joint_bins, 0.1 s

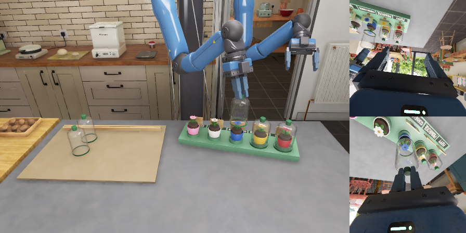R joints -23 19 111 -5 -109 11, 544 -36 1122, 35 6 -93, -17 99 0, 18. L joints 32 -2 135 42 -101 -42, 462 283 1161, 64 -37 -67, 50 87 0, 94. Torso joints 824. Base. Camera 1232 -470 1487, -84 22 -50, 27 96 -4

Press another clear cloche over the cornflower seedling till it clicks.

128 125 126 128 133 128 22 128 128 128 128 128 128 255 128 128 128 128
